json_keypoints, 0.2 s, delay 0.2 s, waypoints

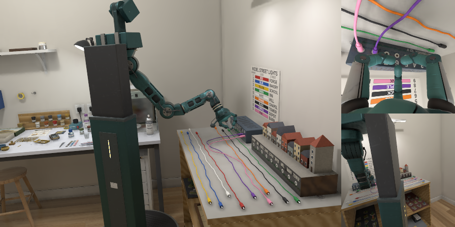R 339 -526 70, 49 -37 -79, 83 47 30, 15, tips 0 -15 137, 13 8 136, -14 8 137. Base. Camera -1257 -939 572, 86 45 -24, 45 -89 -7
{"arm": {"points": [279.4, -481.2, 164.5, 324.3, -533.9, 65.0, 353.0, -517.7, 75.3], "thumb": [0.0, -15.5, 136.6], "index": [13.2, 7.6, 136.2], "middle": [-13.8, 8.0, 136.7]}, "base": [0.0, 0.0, 0.000]}

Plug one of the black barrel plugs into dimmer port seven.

{"arm": {"points": [329.9, -472.0, 166.5, 394.5, -487.3, 65.1, 408.1, -457.1, 75.1], "thumb": [0.0, -16.2, 136.6], "index": [13.4, 7.6, 136.6], "middle": [-13.4, 8.3, 136.7]}, "base": [0.2, 0.0, 0.000]}
